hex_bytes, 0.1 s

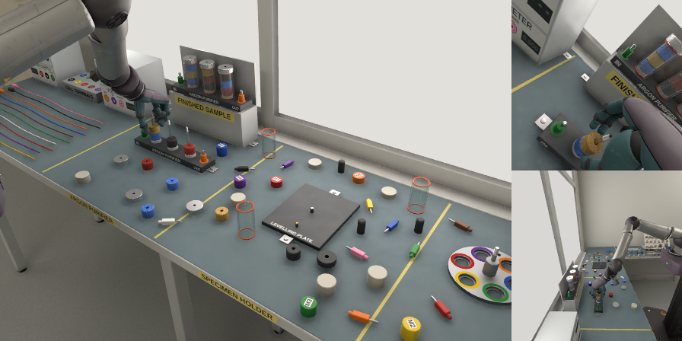R -316 593 1157, 0 100 0, 49 0 87, 38, tips 15 20 124, 24 73 125, 6 73 125, -10 40 64, -22 40 58. Base. Camera 665, -2 55 84, 100 4 0

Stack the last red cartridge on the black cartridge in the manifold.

8027FB6FE80080080098880080080080080080080080080080080080080180E7FD800800800
